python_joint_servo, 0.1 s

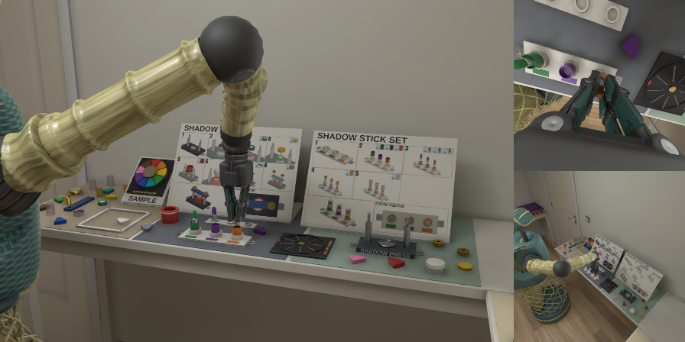R joints 135 46 34 118 -70 -60 25, 645 -269 84, 0 1 -100, 44 -90 -1, 11. Torso joints 575. Base. Camera -273 -1293 584, 67 69 -27, 71 -70 -1
arm.servo_j([2.352, 0.803, 0.594, 2.061, -1.221, -1.044, 0.443])
arm.gripper.move(0.011)
torso.move(0.575)
base.move(0.000, 0.000, 0.000)

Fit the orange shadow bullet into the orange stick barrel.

arm.servo_j([2.350, 0.802, 0.592, 2.062, -1.224, -1.040, 0.446])
arm.gripper.move(0.009)
